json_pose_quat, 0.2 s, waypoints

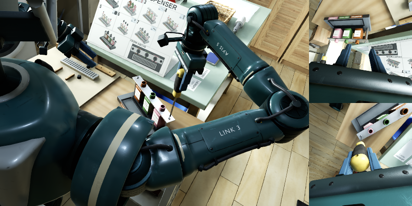R 433 -230 1079, 0 1 -100, 81 59 0, 33. L 453 96 1020, 35 -62 -70, 87 50 0, 45. Base. Camera -166 -300 1536, 71 16 -69, 37 -91 16
{"right": {"position": [0.433, -0.230, 1.079], "rotation": [0.004, -0.452, -0.892, -0.003], "gripper": 0.033}, "left": {"position": [0.453, 0.096, 1.020], "rotation": [0.335, 0.462, 0.798, -0.195], "gripper": 0.045}, "base": [0.000, 0.000, 0.000]}

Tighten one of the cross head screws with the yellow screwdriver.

{"right": {"position": [0.434, -0.231, 1.078], "rotation": [0.002, -0.223, -0.975, -0.005], "gripper": 0.000}}
